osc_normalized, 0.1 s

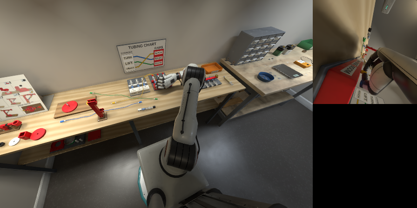R 701 -148 921, 73 61 -30, -64 76 0, 0, tips 23 51 154, 27 80 157, 9 64 89, -14 61 79, -31 60 72. Base. Camera 10 127 1589, 55 -22 -81, -37 -93 0

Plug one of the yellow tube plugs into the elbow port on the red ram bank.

[0.010, 0.009, 0.049, 0.000, 0.000, 0.000, 0.96, 0.000, 0.000, 0.000, -0.001, 0.009, 0.002, 0.000, 0.000, 0.000, 0.000, 0.000, 0.000, 0.000, 0.000, 0.000, 0.000, 0.000, 0.000]
